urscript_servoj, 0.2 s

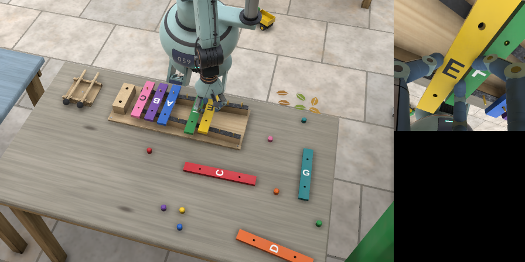R joints -23 22 130 -8 21 120, 317 144 80, -1 0 -100, 0 -100 0, 39, tips 0 -31 147, 22 14 145, -21 13 145. Torso joints 264. Base. Camera 1268 356 1235, -58 -15 -80, -26 97 0
servoj([-0.3947, 0.3853, 2.2626, -0.1444, 0.3677, 2.0993])
rq_move(185)
set_thumb([0.000, -0.031, 0.147])
set_index([0.022, 0.014, 0.145])
set_middle([-0.021, 0.013, 0.145])
set_torso([0.264])
set_base([0.000, 0.000, 0.0000])

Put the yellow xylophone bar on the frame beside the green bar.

servoj([-0.3927, 0.4259, 2.2647, -0.1613, 0.3241, 2.1146])
rq_move(212)
set_thumb([0.000, -0.019, 0.143])
set_index([0.021, 0.006, 0.143])
set_middle([-0.020, 0.005, 0.143])
